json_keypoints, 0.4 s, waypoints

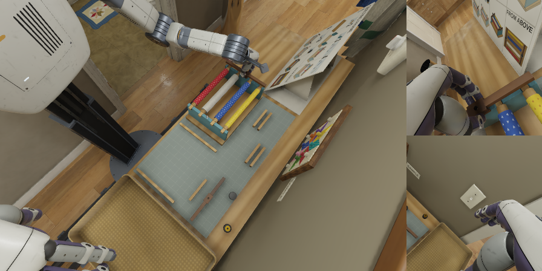R 445 -231 520, 0 0 -100, 100 0 0, 96, tips 15 -12 123, 21 106 124, 4 106 125, -13 107 122, -28 104 102. L 500 428 133, -2 -1 -100, -22 -97 1, 16, tips 14 -31 124, 24 -62 125, 6 -62 125, -10 -43 56, -22 -42 51. Base. Camera 593 -128 802, -18 32 -93, 90 44 -2
{"right": {"points": [445.1, -230.5, 639.5, 387.1, -230.5, 519.5, 503.1, -230.5, 519.5], "thumb": [15.0, -12.0, 123.1], "index": [21.1, 105.6, 124.2], "middle": [4.0, 106.3, 125.3], "ring": [-12.5, 106.7, 121.6], "little": [-28.1, 104.4, 102.2]}, "left": {"points": [502.4, 429.1, 253.2, 495.7, 410.4, 133.5, 503.8, 445.7, 133.0], "thumb": [14.0, -30.6, 124.0], "index": [23.7, -61.8, 125.1], "middle": [6.2, -62.0, 125.3], "ring": [-10.5, -43.2, 55.6], "little": [-22.1, -42.1, 50.7]}, "base": [0.0, 0.0, 0.000]}

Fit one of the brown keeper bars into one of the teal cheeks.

{"right": {"points": [445.0, -230.5, 639.5, 387.0, -230.5, 519.6, 503.0, -230.5, 519.5], "thumb": [14.9, -12.0, 123.1]}, "left": {"points": [502.2, 429.4, 242.1, 497.2, 418.0, 122.2, 502.0, 438.9, 122.0], "thumb": [16.0, -43.6, 120.0], "index": [22.6, -55.6, 123.2], "middle": [5.5, -55.4, 122.9], "ring": [-10.7, -43.5, 55.5], "little": [-21.6, -42.1, 50.6]}, "base": [-0.1, -0.1, 0.000]}
